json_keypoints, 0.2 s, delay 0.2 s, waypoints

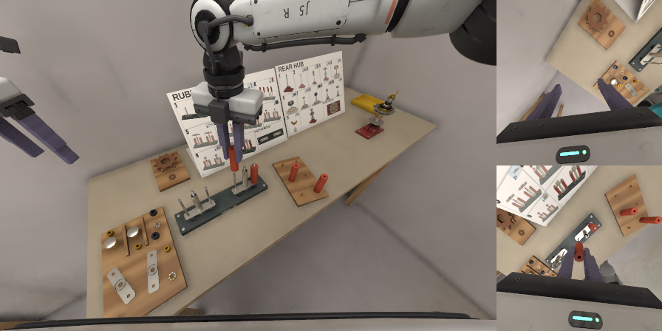R 453 33 199, 0 -1 -100, -37 -93 1, 21. L 433 453 228, 0 0 -100, -22 -97 0, 92. Base. Head -1 48. Camera 149 -1 498, 67 -1 -75, -2 -100 0
{"right": {"points": [452.8, 33.7, 319.4, 460.2, 51.8, 199.2, 445.0, 13.2, 199.6]}, "left": {"points": [433.2, 452.8, 348.3, 420.9, 398.7, 228.1, 446.0, 507.7, 228.5]}, "base": [0.0, 0.0, 0.000], "head": [-0.016, 0.842]}

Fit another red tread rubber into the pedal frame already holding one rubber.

{"right": {"points": [452.6, 35.2, 313.4, 456.3, 43.9, 193.4, 448.9, 25.2, 193.5]}, "left": {"points": [433.2, 452.6, 348.1, 420.9, 398.5, 227.9, 446.0, 507.5, 228.3]}, "head": [-0.009, 0.843]}
